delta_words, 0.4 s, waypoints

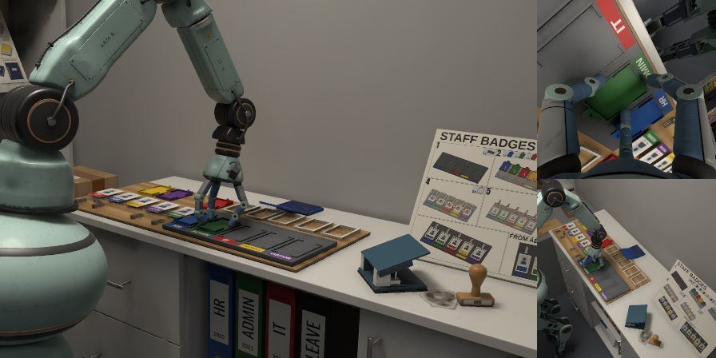R -116 432 1419, -17 96 -21, -97 -12 22, 66, tips 0 -41 146, 35 20 147, -36 19 146. Base. Camera 477, 0 23 97, 100 -2 0

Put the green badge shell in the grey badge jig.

R left 1 up 19 tipaway 0 open 2t500500500i500500500m499502501 B500500500
